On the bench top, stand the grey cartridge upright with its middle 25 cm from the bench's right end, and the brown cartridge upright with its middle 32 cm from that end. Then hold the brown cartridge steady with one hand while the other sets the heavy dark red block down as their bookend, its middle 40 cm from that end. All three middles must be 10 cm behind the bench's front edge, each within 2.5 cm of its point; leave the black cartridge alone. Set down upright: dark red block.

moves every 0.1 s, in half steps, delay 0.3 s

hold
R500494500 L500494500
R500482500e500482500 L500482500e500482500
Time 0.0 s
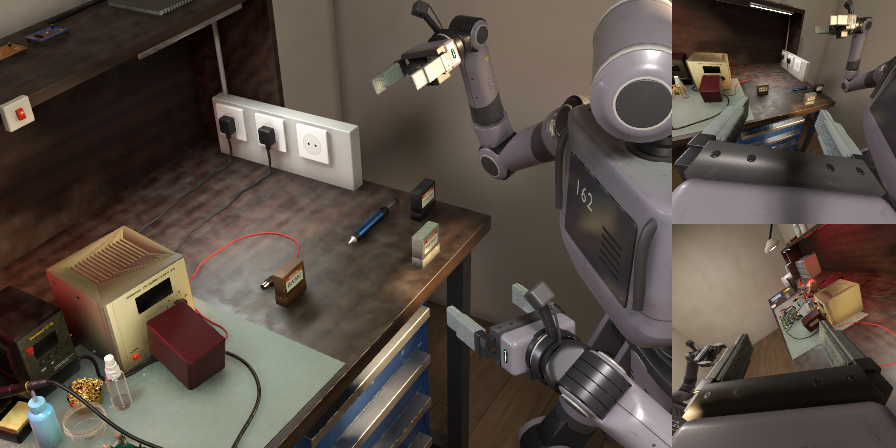C533 R510659602430512429437535569094e568722645 L534686480456515589590505544094e613715402

R500472500e501472497 L500472500e503470501
R500474500e501474497 L500474500e503472501
R500488500e502486499 L500488500e501486502
hold
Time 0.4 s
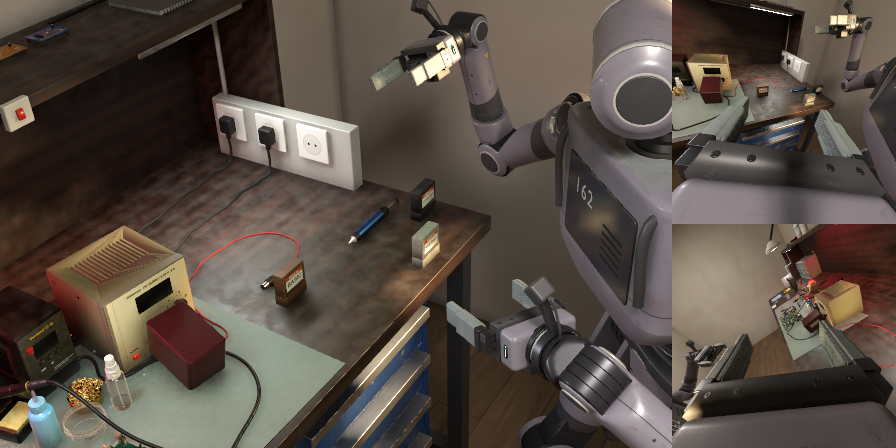C533 R510657602430512429436535569094e568720645 L534683480456515589590505544094e612713402

hold
R502508499504498498460
R505522497509496496460 L500498500
R507540497515494495460
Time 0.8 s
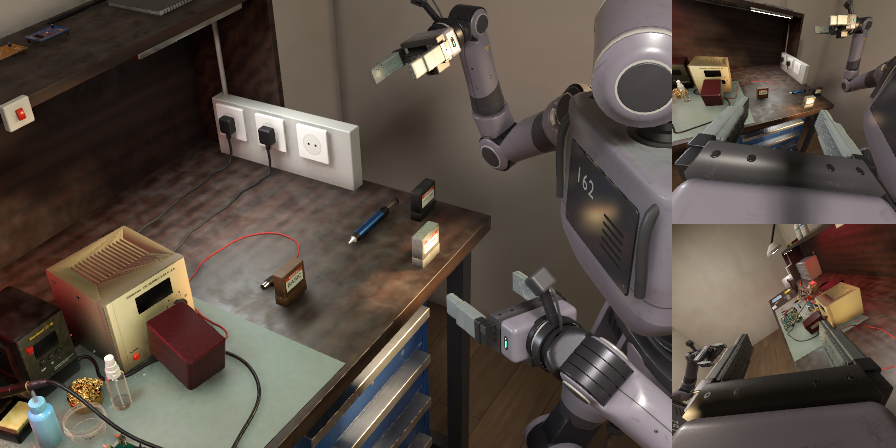C533 R510654602430512429437535569094e568717645 L534681480456515589590505544094e613710402

R509556496521492492500
R513572494526490490500
R515582495530490488477
R515584495531488487500
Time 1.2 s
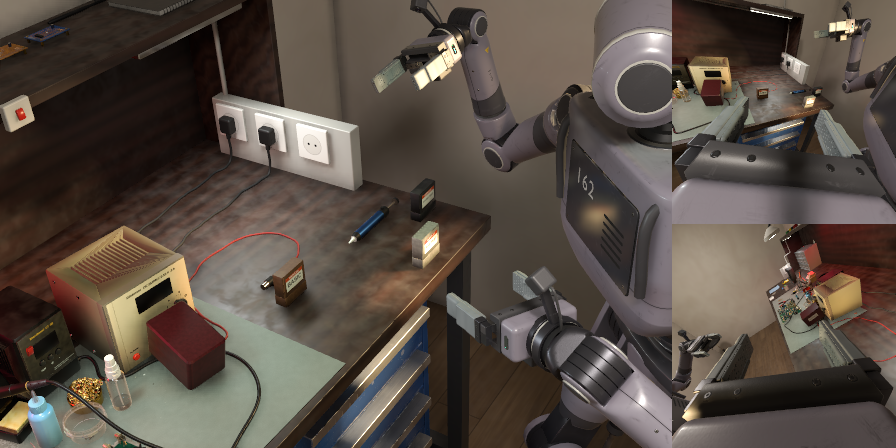C533 R511661602433520428435532569087e570718645 L534681480456515589590505544094e613710402

R515584495533488486500
R515586495533488486500
R516586497533488486500e535498512
R517584498531488487500e542488522
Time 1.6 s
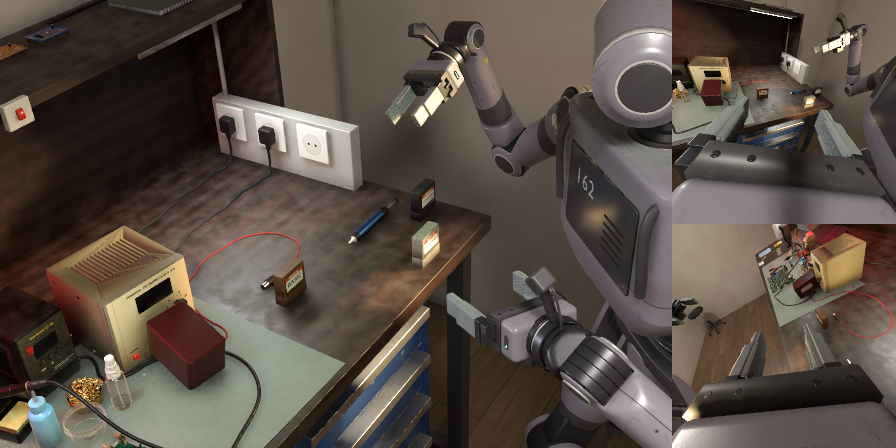C533 R514678601442542430432522570053e575721645 L534681480456515589590505544094e613710402

R519584498531488487500
R518584496533488486500
R516582497533488486500
R515582499531488487500e529472524
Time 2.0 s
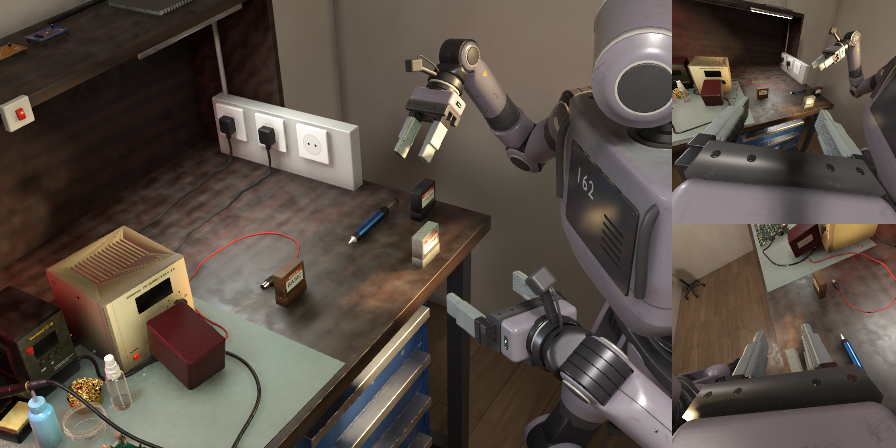C533 R518697600453563438428513568048e582720647 L534681480456515589590505544094e613710402

R516580501531488487500e527464529
R516572501528490489500e515472522
R513560500524492490500
R509544500517494494500
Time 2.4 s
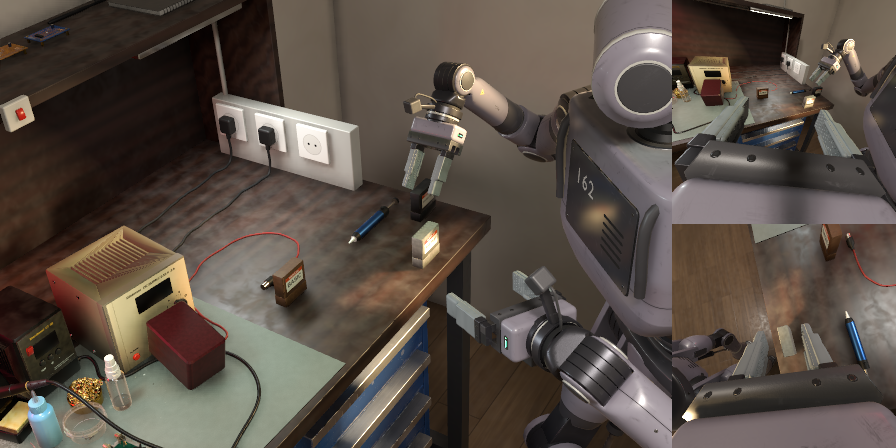C533 R521715599466581452423505563048e588717651 L534681480456515589590505543094e613710402

R504526500511496495500
R502512499505498497500
hold
hold
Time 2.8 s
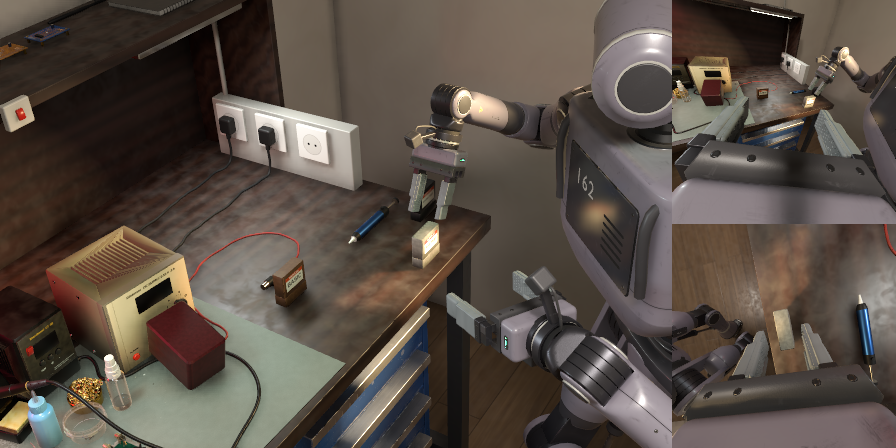C533 R524727599474590464419500559048e590712654 L534681480456515589590505544094e612710402

hold
R499504498
R498510496500498500500
R497518493
R496524491500498500500
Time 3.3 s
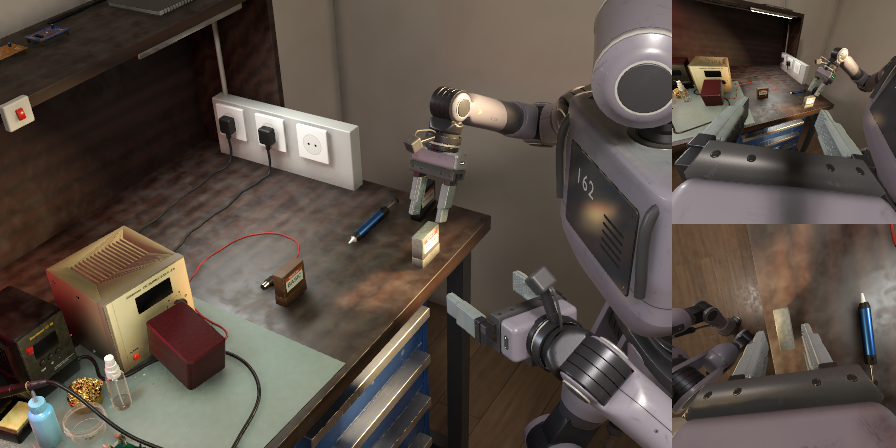C533 R524728599475591466419500558048e590712655 L534681480456515589590505544094e613710402

R495534489500498500500
R494540487
R492542488
R492540488
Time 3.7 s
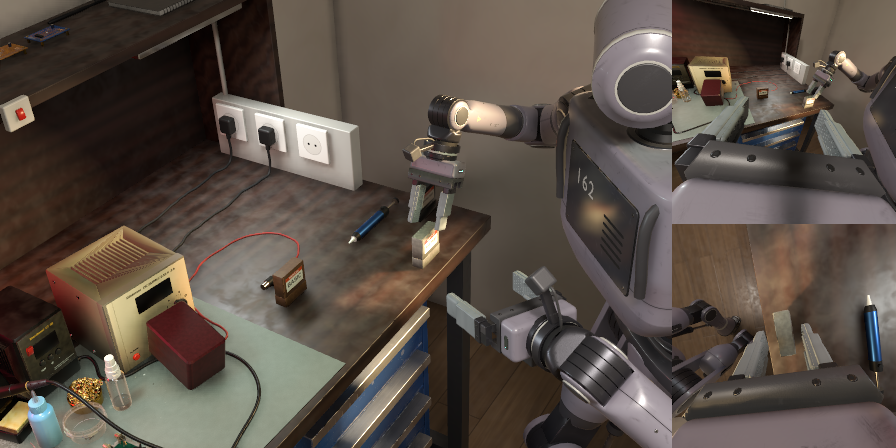C533 R523733597476591465418500557048e590712654 L534681480456515589590505544094e613710402

R494532492
R497520495
hold
hold
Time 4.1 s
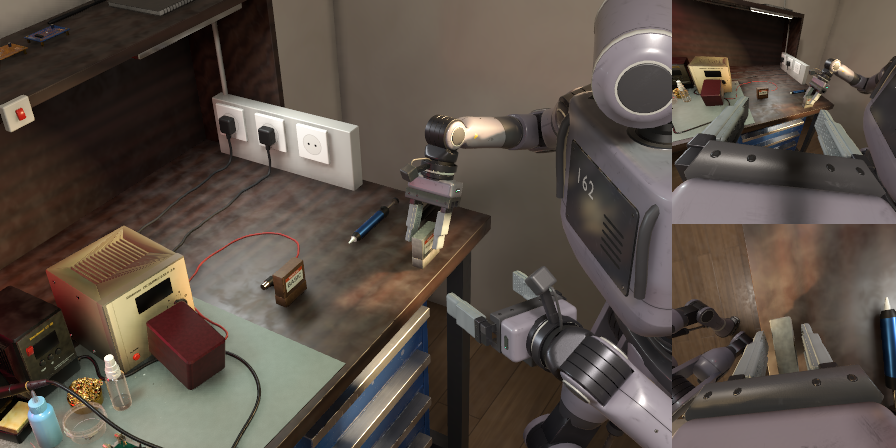C533 R521742595476591465418500557048e591714653 L534681480456515589590505544094e612710402

hold
R500500500500500500464
hold
hold
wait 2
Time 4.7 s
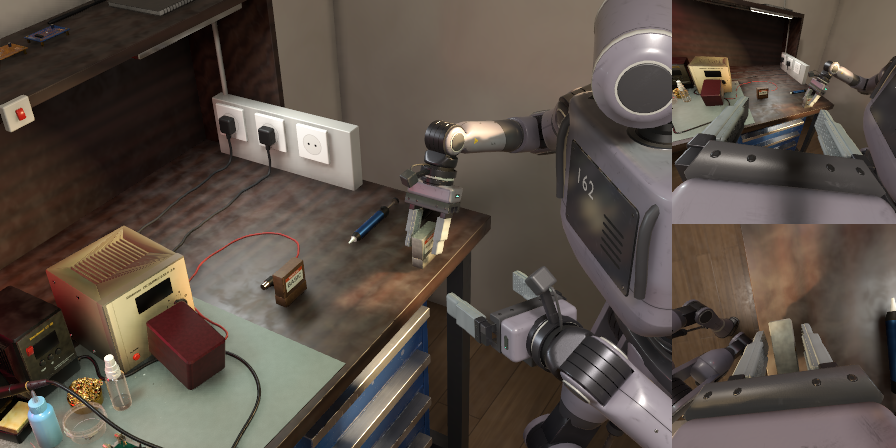C533 R521743594476591465418500557048e591715652 L534681480456515589590505544094e612710402

hold
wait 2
R498496501500504500500
R498494501500510500500
R498488501500518500500
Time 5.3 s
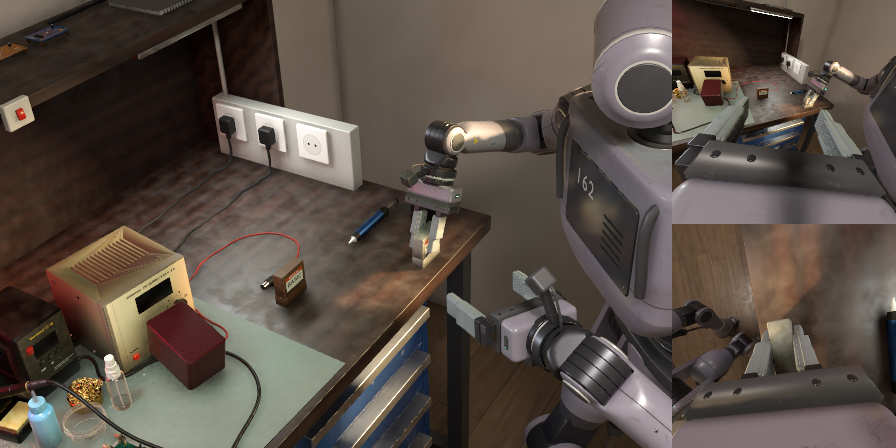C533 R521743594476591465418500557028e591715652 L534681480456515589590505544094e613710402

R498484501500524500500
R495482503500530500500
R492482502500536500500
R487486502500538500500
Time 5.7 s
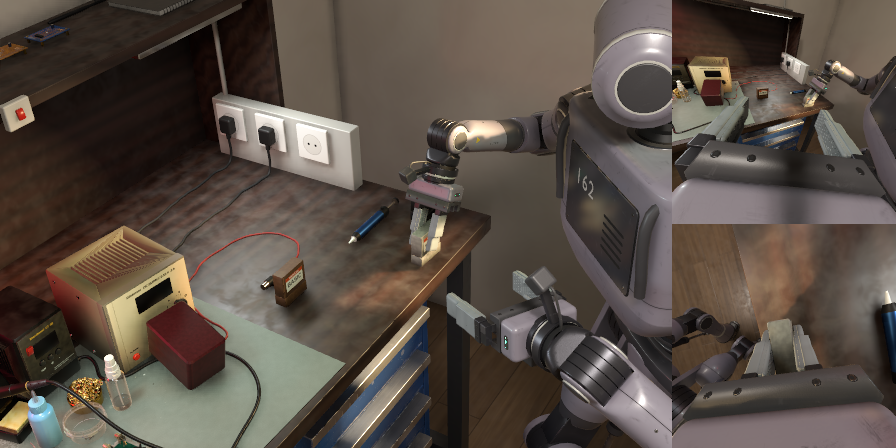C533 R521741595473591468424500565028e591715652 L534681480456515589590505544094e613710402

R483492502500536500500e480512487
R479498502500536500500
R474500501500538500500
R474500501500538500500
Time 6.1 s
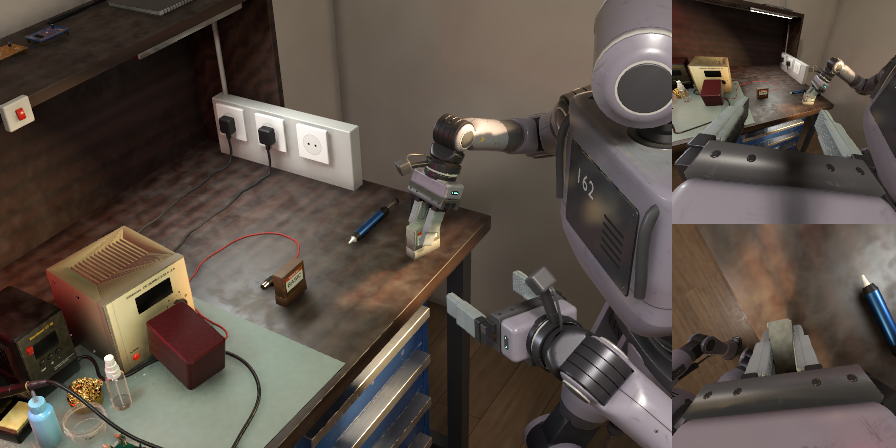C533 R518738595465591476443500582028e589716651 L534681480456515589590505544094e612710402

R473500500500538500500
R473500500500538500500
R476500501500536500500e462492494
R476500501500536500500e459474507
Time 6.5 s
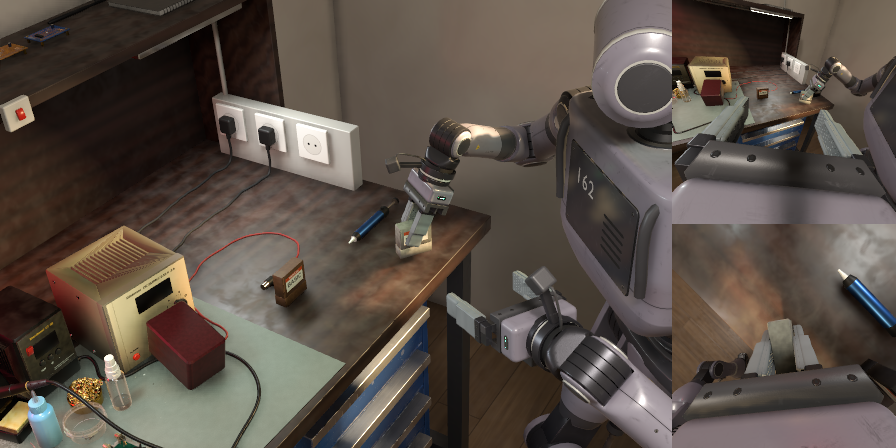C533 R513738595460591487469500595028e583719648 L534681480456515589590505544094e613710402

R477500502500538500500e458472505
R477500502500538500500e457478499
R477502502500538500500e457482494
R480504501500536500500e461484492
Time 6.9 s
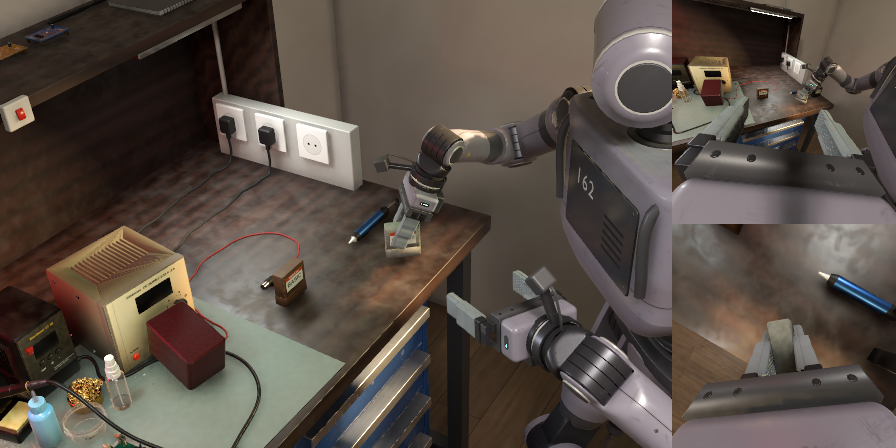C533 R507738595458591498497500600028e575718647 L534681480456515589590505544094e613710402

R483506502500536500500e464484491
R488512503500538500500e470484493
R495516503500538500500e474486493
R499518503500532500500e479490494
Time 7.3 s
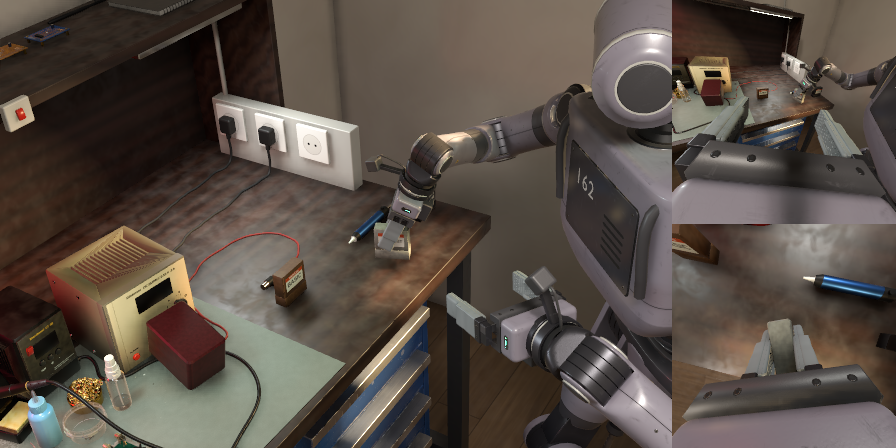C533 R503739596459591510525500597028e565714646 L534681480456515589590505544094e612710402

R501516502500528500500e484494494
R501512502500520500500e489496496
R501508502499512498520e493496499
R501506502499506498500e497498499
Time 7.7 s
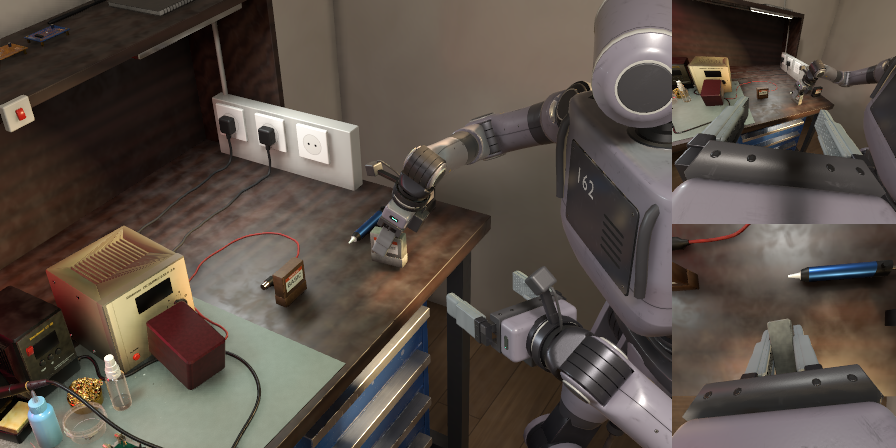C533 R502742597463590521549500587028e560711645 L534681480456515589590505544094e613710402

hold
hold
hold
hold
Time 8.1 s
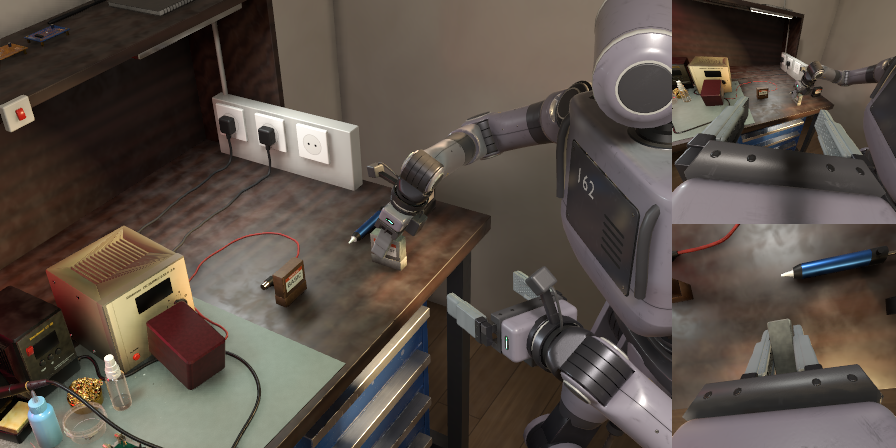C533 R502743597465590523556501583028e558710644 L534681480456515589590505544094e613710402

hold
hold
R500488500
R502474499e489480505
R500452500e478462510
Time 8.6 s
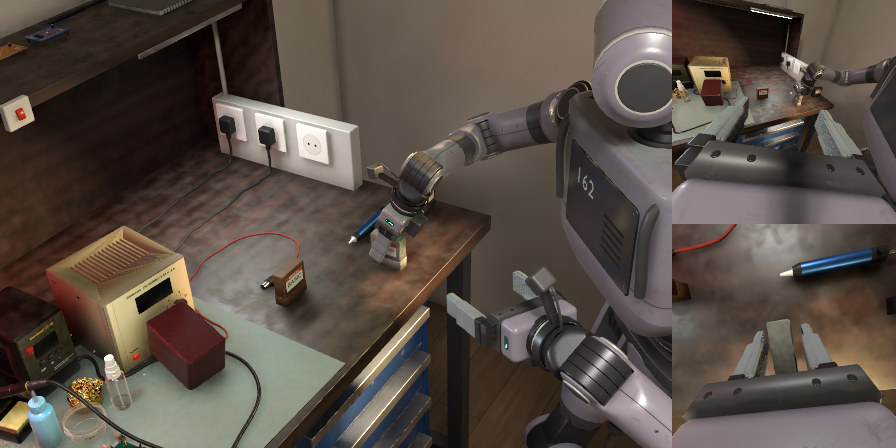C533 R502744597465591524556500583048e558710644 L534681480456515589590505544094e613710402

R497436499e471450510
R494434496500494500500e472446507
R488440495500488500500e478450506
R478456491501480497500e482460504
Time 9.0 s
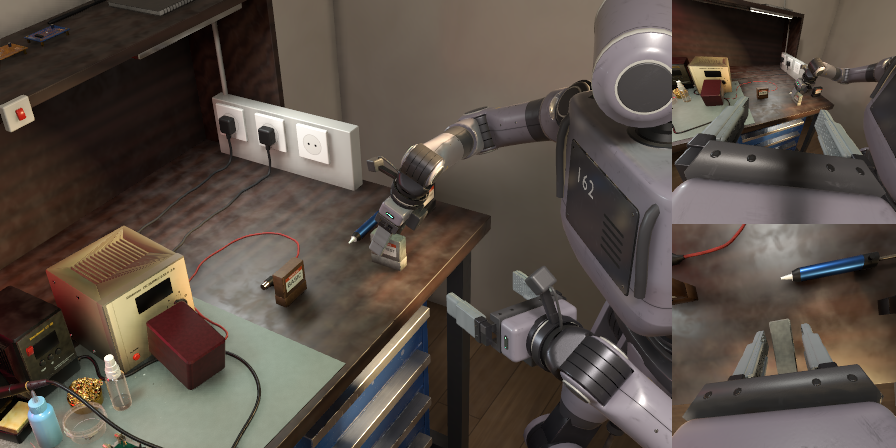C533 R502738597465591523556500583048e555706645 L534681480456515589590505544094e613710402

R471476485501472497500e487476500
R465492484499468498500
R463500483499466498500
R463504483499464498500
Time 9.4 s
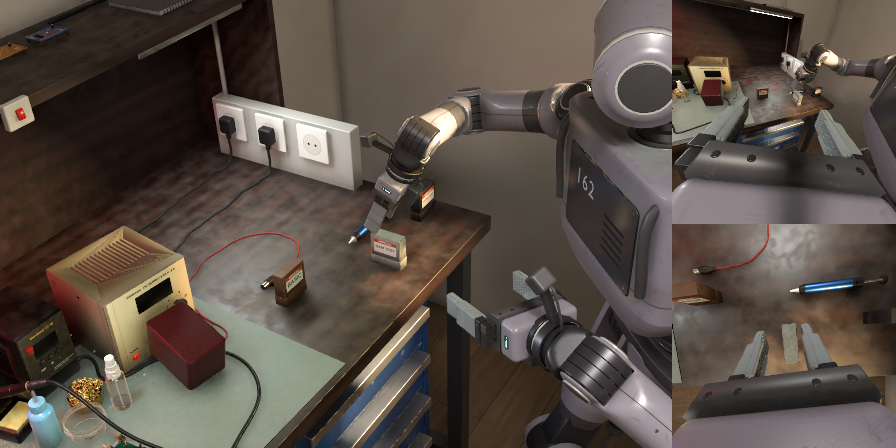C533 R499725595463591521549500587048e550696646 L534681480456515589590505544094e613710402

R464504480499464498500
R464502480500464500500
R464502480500462500500
R464504482501464497500
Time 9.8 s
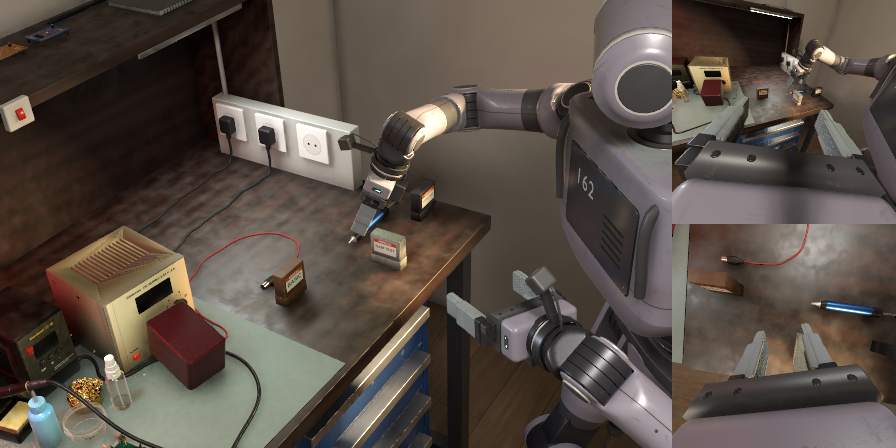C533 R491725592461591511525499597048e549694645 L534681480456515589590505544094e612710402

R464504482501464497500
R464502482499464498500
R464502482499464498500
R464502482500464500500
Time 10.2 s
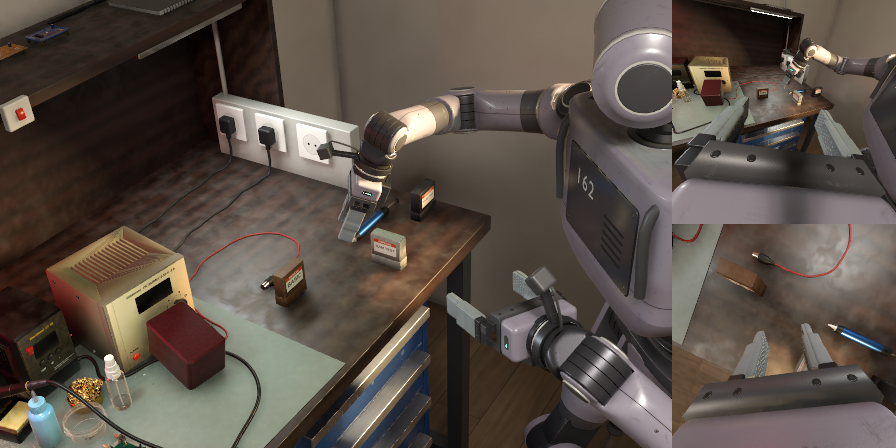C533 R483725588461592501497498600048e546695643 L534681480456515589590505544094e612710402

R464502482500464500500
R466502481499464498500
R467504483501464497500
R466502481500464500500
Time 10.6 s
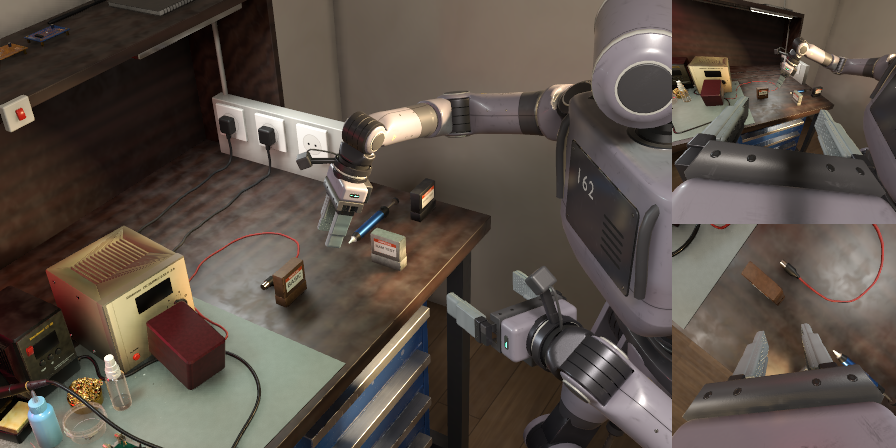C533 R475726584464593490470498596048e543695640 L534681480456515589590505544094e612710402

R467502483500464500500
R465502484499464498500
R465504484501464497500
R470502484502468499500
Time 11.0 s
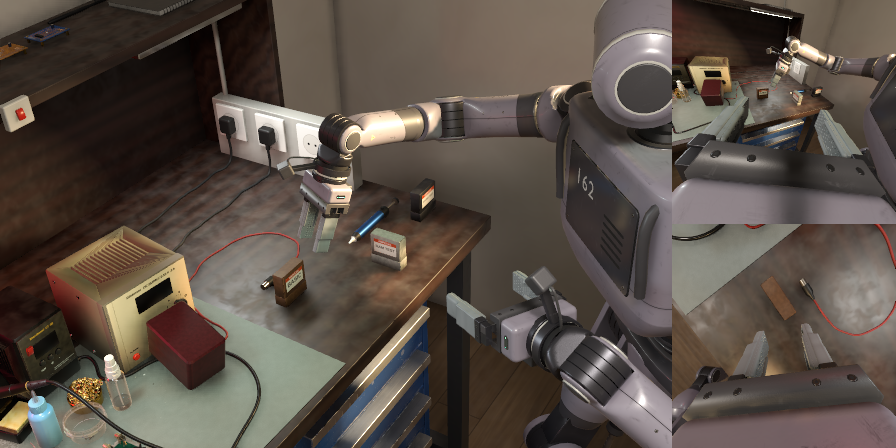C533 R468727580469593481446499584048e539695635 L534681480456515589590505544094e612710402

R476502487500472500500
R482502491500480500500
R488502495500488500500
R495500498
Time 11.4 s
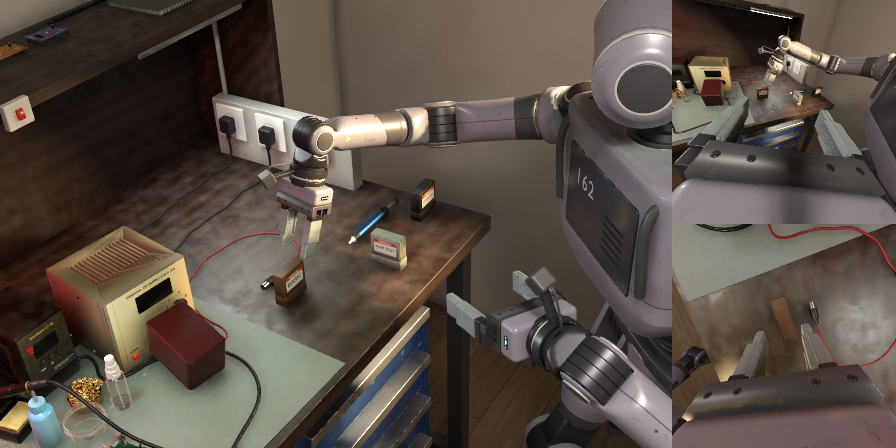C533 R461727576477594475426500567048e533693627 L534681480456515589590505544094e612710402

hold
hold
R499504498500498500500
R498510496
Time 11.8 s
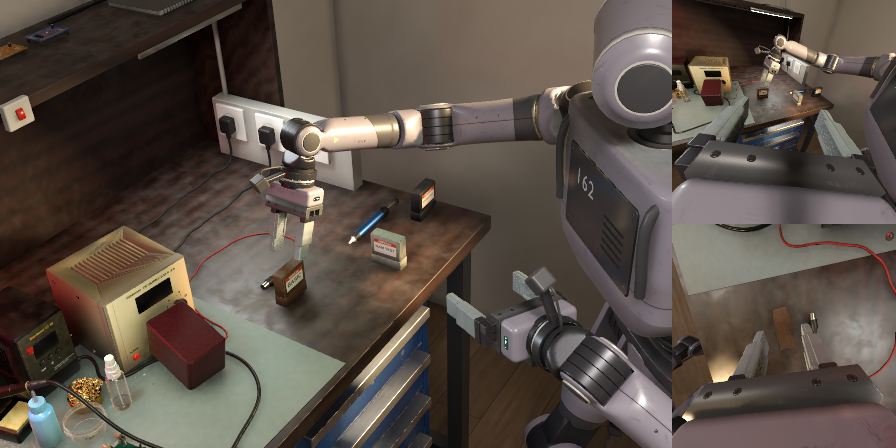C533 R458728575480594472419500559048e531692624 L534681480456515589590505544094e612710402

R499520494500498500500
R498528492500496500500
R496536491
R493542490
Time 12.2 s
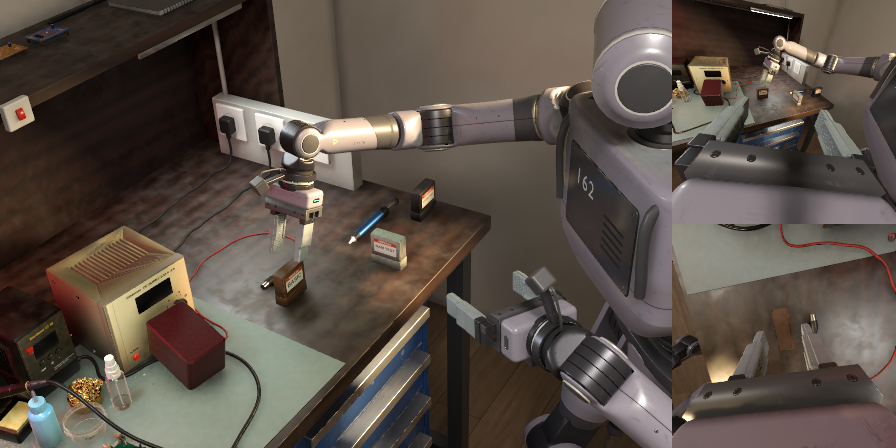C533 R458729575480594472418500558048e531693623 L534681480456515589590505544094e612710402

R493546490
R496544491
R495534494
R496522497
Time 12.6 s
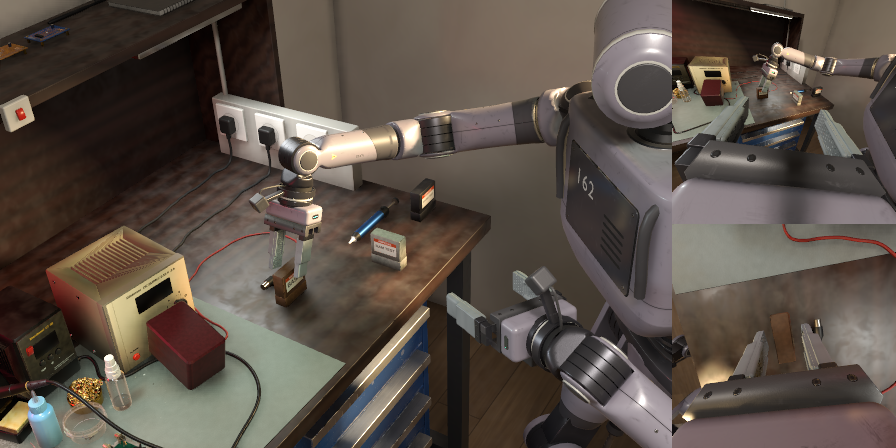C533 R456737573481594471417501556048e531695622 L534681480456515589590505544094e612710402

R499510498
hold
hold
R500498500501500502464
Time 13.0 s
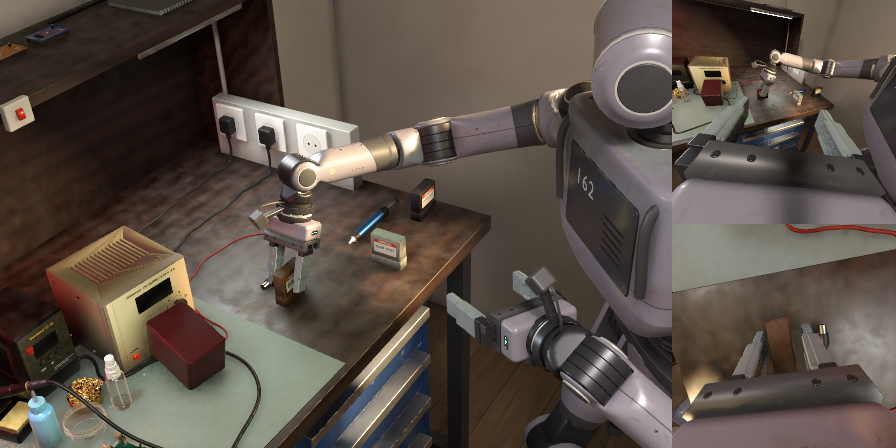C533 R456744572481594472417500556048e531698619 L534681480456515589590505544094e612710402

hold
R500500500
hold
hold
hold
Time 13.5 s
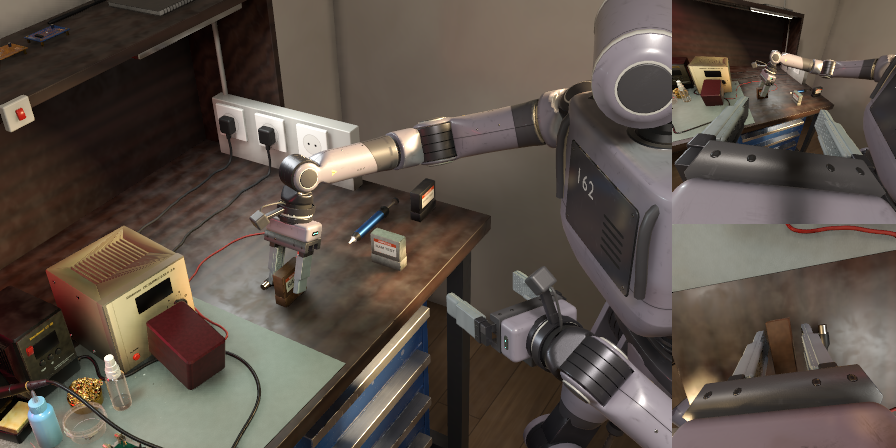C533 R456744571480594472417499556048e531698620 L534681480456515589590505544094e612710402

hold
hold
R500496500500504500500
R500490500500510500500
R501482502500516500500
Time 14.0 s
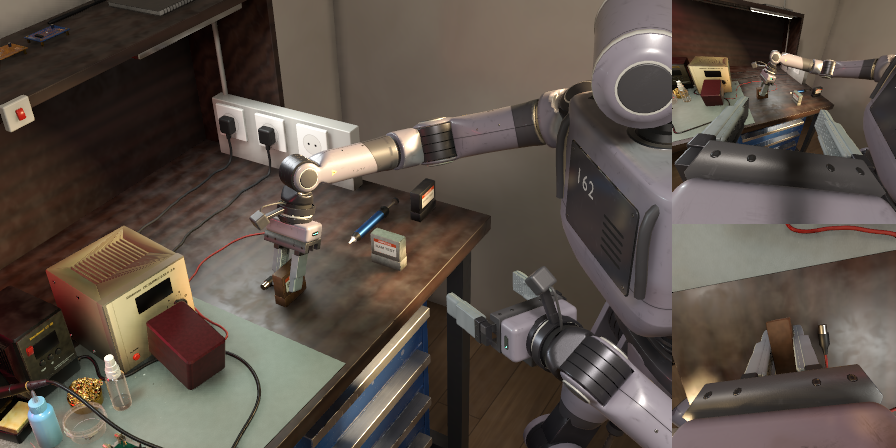C533 R456744571480594472417499556028e531698620 L534681480456515589590505544094e612710402

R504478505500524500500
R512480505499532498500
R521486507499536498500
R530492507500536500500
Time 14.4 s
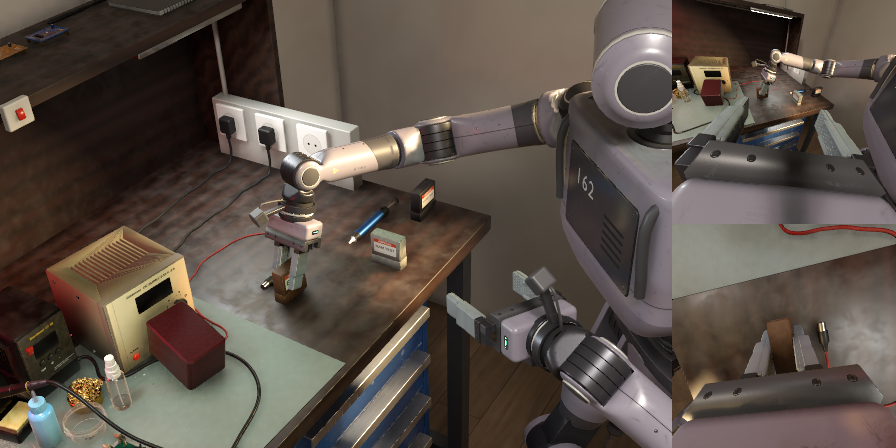C533 R456742571478594473422500562028e531698620 L534681480456515589590505544094e612710402

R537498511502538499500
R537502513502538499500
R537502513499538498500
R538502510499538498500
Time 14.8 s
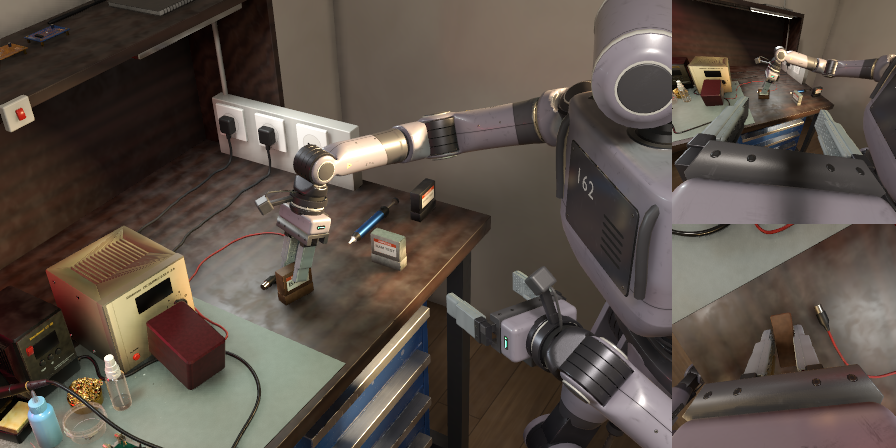C533 R460738573472594479440500580029e534698626 L534681480456515589590505543094e612710402

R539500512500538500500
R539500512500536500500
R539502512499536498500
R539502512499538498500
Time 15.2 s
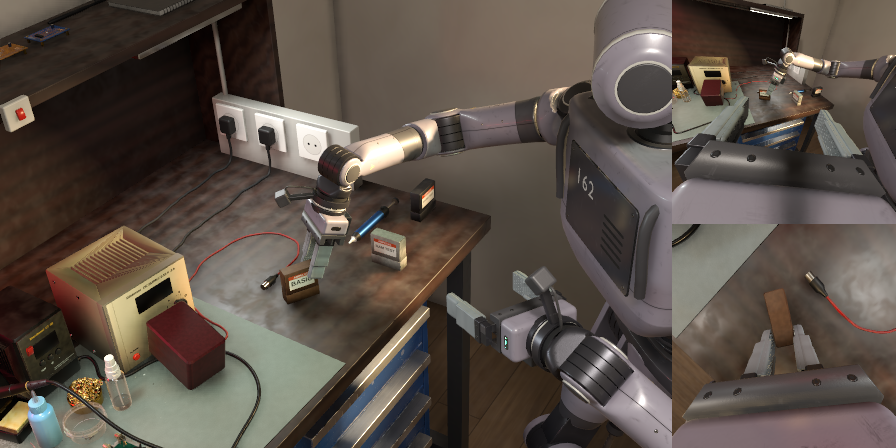C533 R468738575468594488465500594023e538700631 L534681480456515589590505543094e612710402

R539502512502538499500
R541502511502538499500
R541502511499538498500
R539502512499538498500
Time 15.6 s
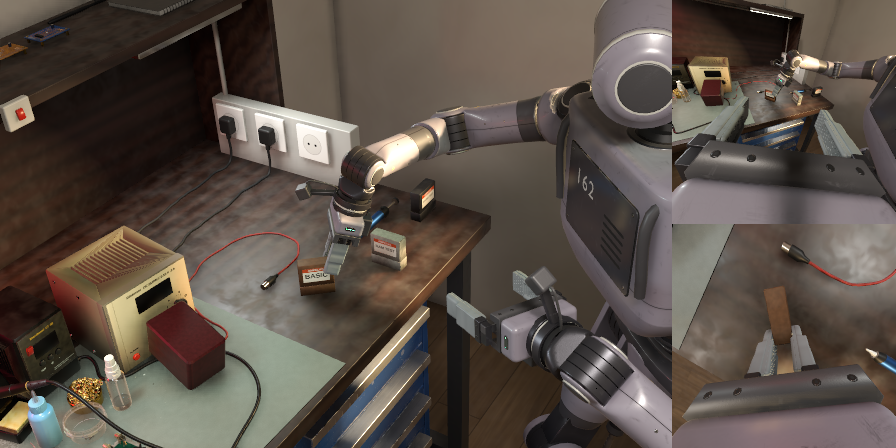C533 R477738578465594497493500600023e541701635 L534681480456515589590505543094e612710402

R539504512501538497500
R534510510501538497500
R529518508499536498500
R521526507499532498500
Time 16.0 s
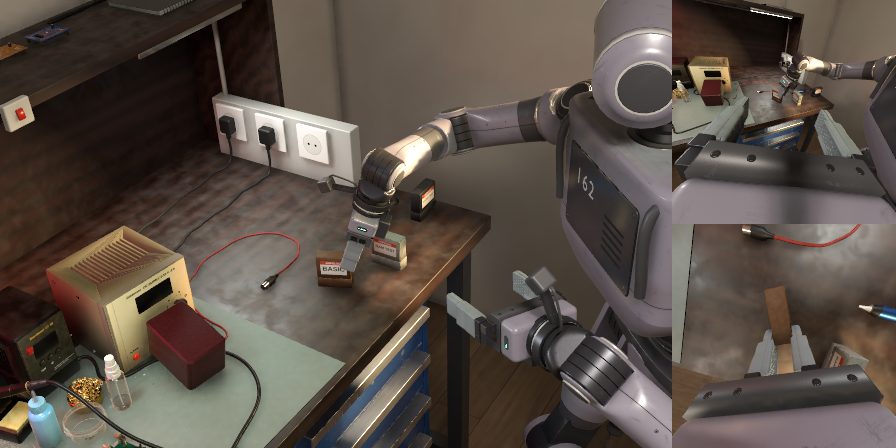C533 R486738580466594507521500598023e543702636 L534681480456515589590505543094e612710402

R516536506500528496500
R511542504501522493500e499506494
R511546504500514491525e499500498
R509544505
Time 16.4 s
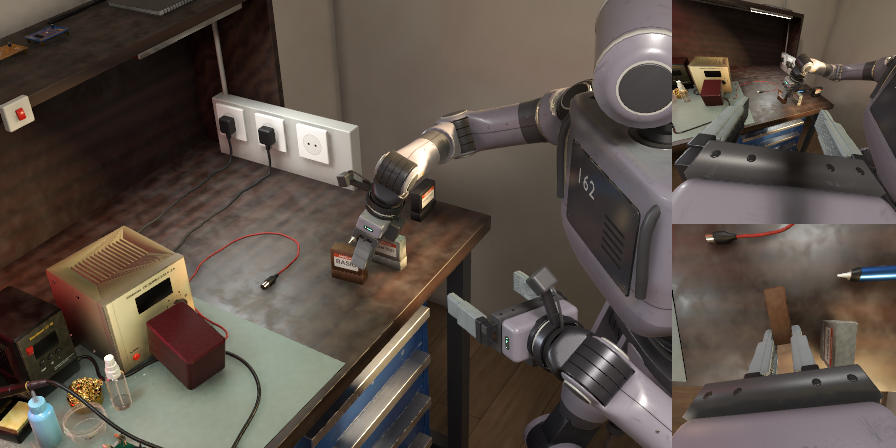C533 R491738582467593516547502589023e543704635 L535681480456515589590505544094e613710402

hold
hold
hold
hold
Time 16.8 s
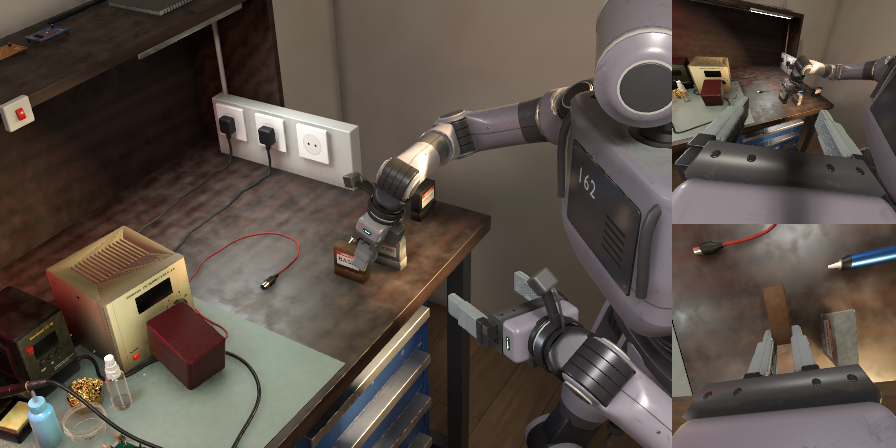C533 R492740582468593520556502583031e542703634 L535681480456515589590505544094e613710402

hold
hold
hold
R497488499501498502500
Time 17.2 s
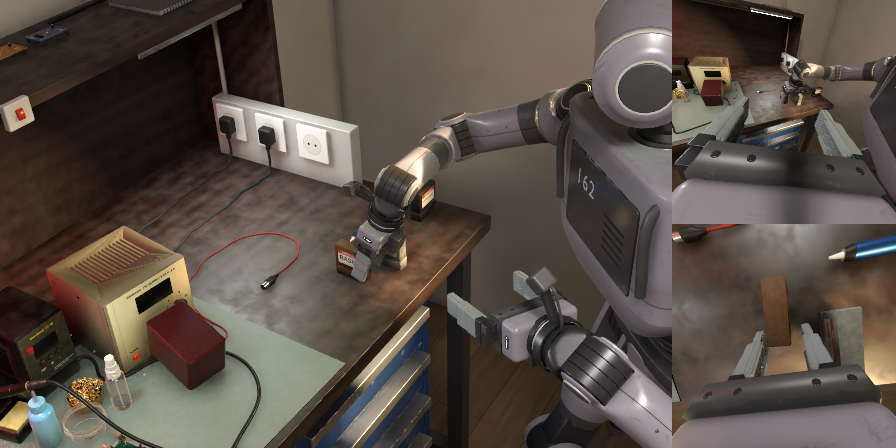C533 R493744583471594520556500583048e543705634 L534681480456515589590505544094e613710402

R496474502505494506500
R496454502510490511500e487468506
R496440500512486516540e481450507
R487434491517484521540e475446499
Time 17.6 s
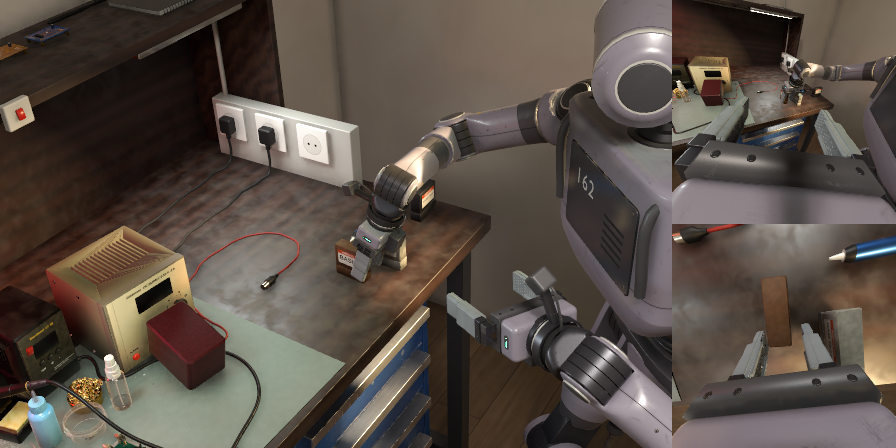C533 R493743583471594519556500583048e543704634 L534681480456515589590505544094e613710402

R478436482519482524540e470444488
R465452464519480524540e465450473
R454472451520478523535e460460455
R444490436521478525500e457462443
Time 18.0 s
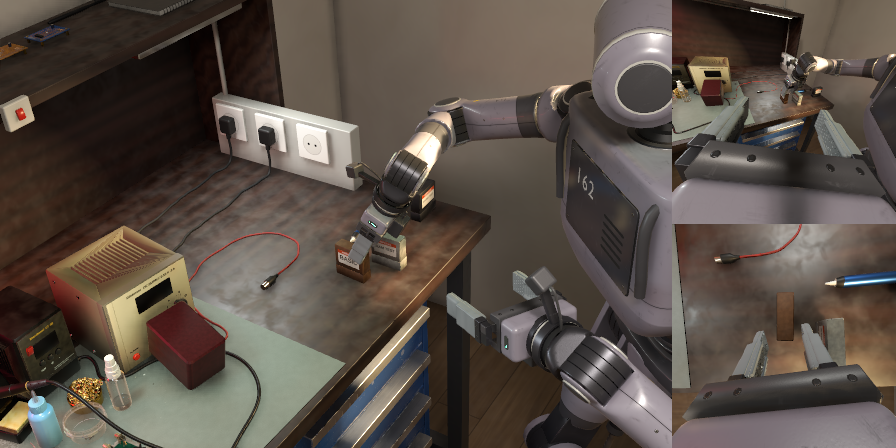C533 R491731582458587525548498588048e539695635 L534681480456515589590505544094e613710402

R439500430519480526500e459466433
R437504426519480524500e464474431
R438504423519478524500e469476426
R438504423519478526500e473478422
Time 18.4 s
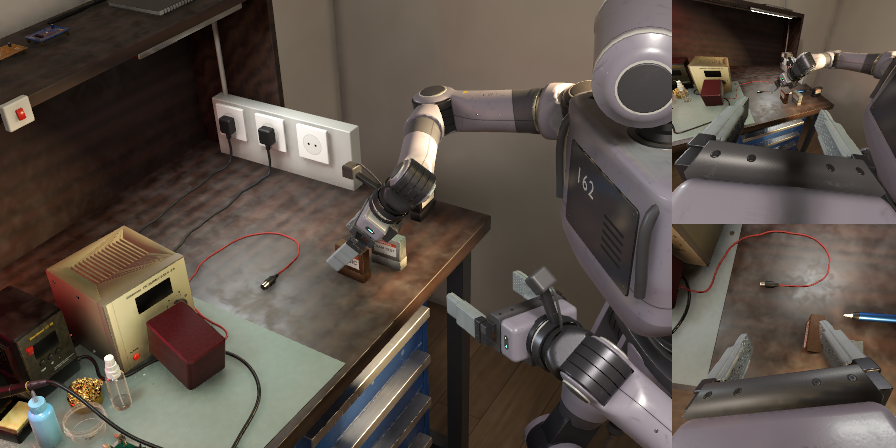C533 R481724572439573529534491594094e531686626 L534681480456515589590505544094e612710402

R438504423519478526500e479474419
R440506422519478524500e484474417
R439504421517478525500e489470410
R439504421517480525500e496484404
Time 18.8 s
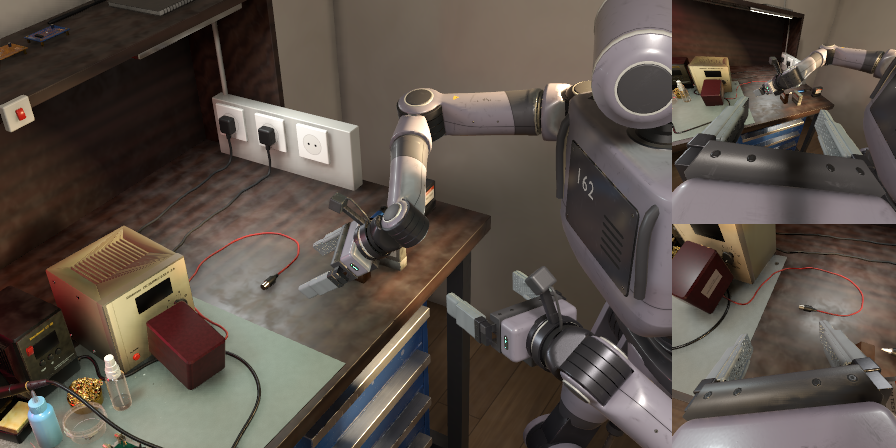C533 R467725556422555528522482596094e523680610 L534681480456515589590505544094e612710402

R439502421519480524500e503506410
R441506420519478524500
R443506423519478524500
R451508431517480521500e519530424
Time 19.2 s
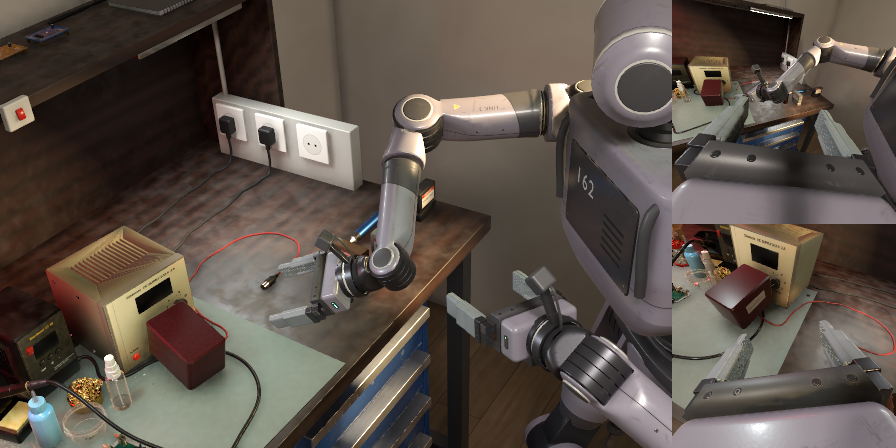C533 R454725539409535522511471595094e520674590 L534681480456515589590505544094e613710402

R458508440513484518500e524522426
R470504457509488514500e521518443
R482506471505492506500
R491504486
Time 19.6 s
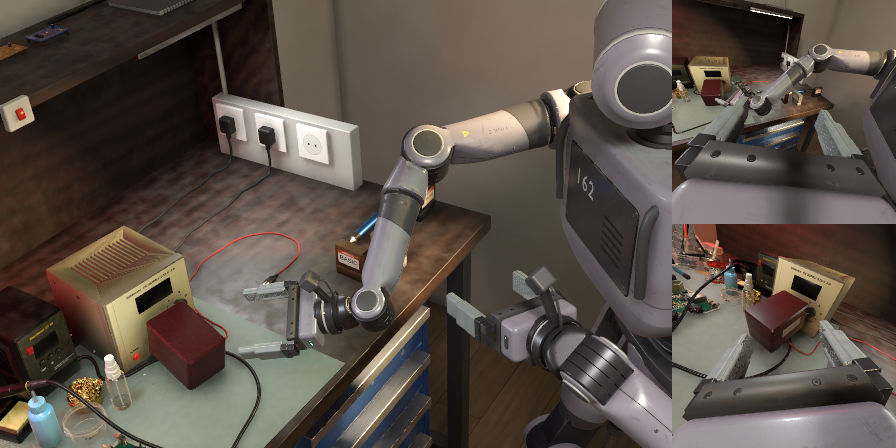C533 R441725523402516511504458591094e523680572 L534681480456515589590505544094e612710402

R500506496500498500500
hold
hold
hold
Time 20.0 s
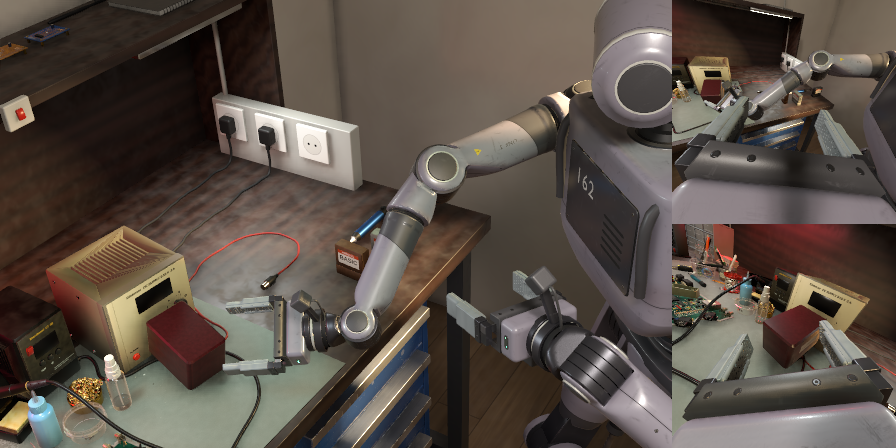C533 R436726516401508506501453588094e526684564 L534681480456515589590505544094e613710402

hold
R500500500 L500502500
L500504500
Re498500501 L500510500e500510500
R500498500e497500504 L500514500e499516498
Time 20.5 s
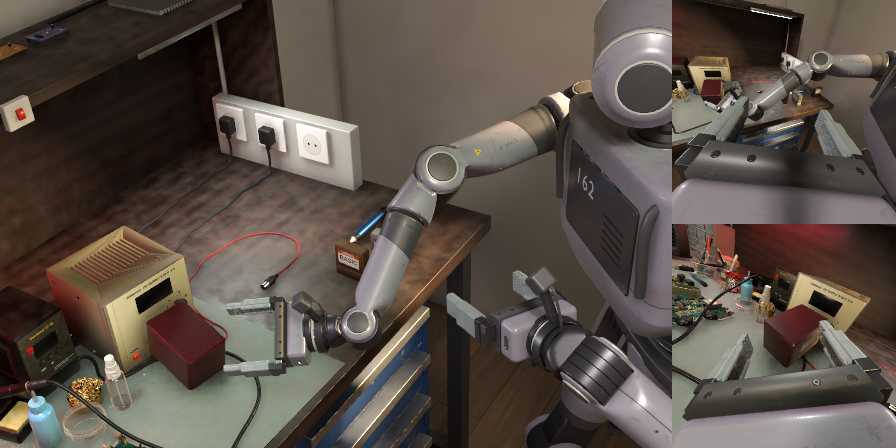C533 R436726516401508505501453588094e526684564 L534681480456515589590505544094e613710402

Re496502506 L500518500e499520498
Re495504507 L500522500e500522500
Re495506507 L500526500e500528500
Re495506507 L500530500e500532500
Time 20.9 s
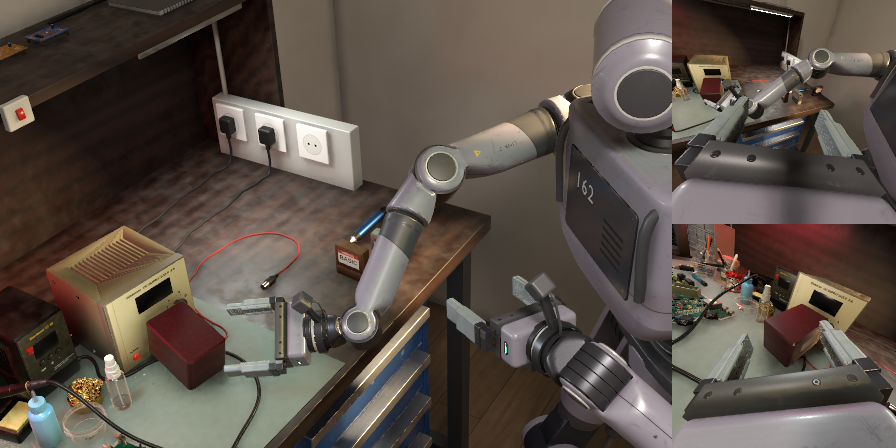C533 R436726516401509505501453588094e526684564 L534683480456515589590505544094e613712402

Re495508509 L500534500e500534500
Re495510509 L500538500e500536500
Re497510508 L500540500e500538500
Re497510508 L500542500e500540500
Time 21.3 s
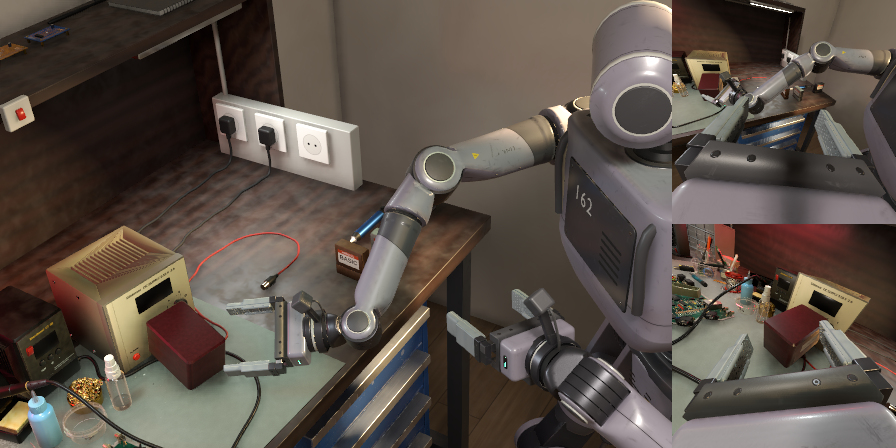C533 R436726516401509505501453588094e525685566 L534689480456515589590505544094e613718402

Re497512508 L500542500e500542500
R498498501e498514510 L500542500e500542500
Re500514509 L500544500e500542500
Re501514506 L500544500e500542500
